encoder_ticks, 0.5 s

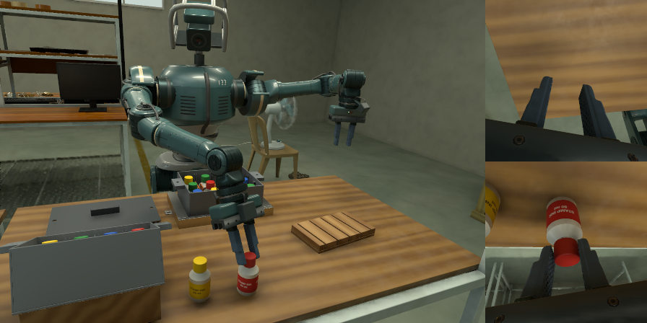R joints 82 4 -87 33 -102 59 12, 715 -68 86, 42 14 -89, -33 94 -1, 28. L joints 131 78 -120 107 -79 99 7, 388 413 225, -1 0 -100, -35 -94 0, 33. Torso joints 407. Base. Camera 1243 -317 492, -87 37 -32, 37 93 6
2984,2088,1056,2426,885,2719,2186,28,3541,2940,685,3261,1146,3169,2123,33,407,0,0,2048

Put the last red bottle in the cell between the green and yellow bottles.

3005,2098,1058,2448,887,2740,2196,21,3542,2941,685,3262,1146,3170,2123,33,407,0,0,2048
